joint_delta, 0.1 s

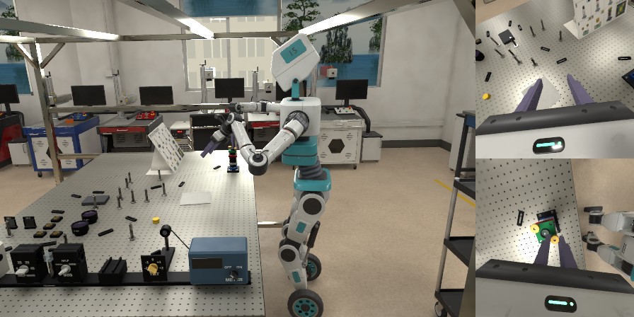R joints 85 40 -80 104 -92 98 166, 448 -166 164, 0 0 -100, -98 21 0, 21. L joints 46 49 -31 127 -130 90 37, 525 217 233, 65 -17 -74, -25 -97 0, 65. Torso joints 376. Base. Camera -2 1916 741, 20 -94 -29, -98 -20 -2

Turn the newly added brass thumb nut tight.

R500501501500501502317515 B500500500
